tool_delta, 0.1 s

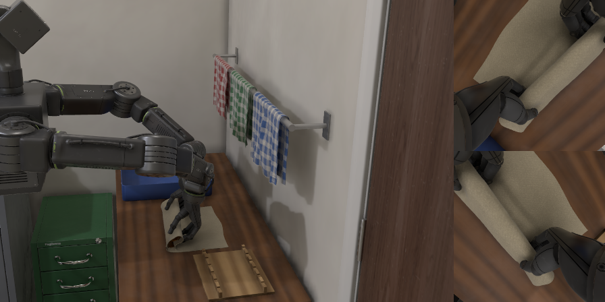R -138 753 1423, -72 65 -25, 61 76 21, 10, tips 13 29 105, 18 51 105, 3 51 105, -10 52 103, -23 53 92. L -168 754 1583, -76 65 -6, -64 -76 -5, 6, tips 13 -31 104, 17 -50 105, 3 -49 105, -10 -45 102, -23 -47 92. Base. Camera 781, 1 33 94, 100 -2 0

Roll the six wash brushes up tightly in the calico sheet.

R500502498495500500505t500497500i499503500m500503500r500502500l500503500 L500499497504500500506t500505501i500497500m500497500r500493500l499493500
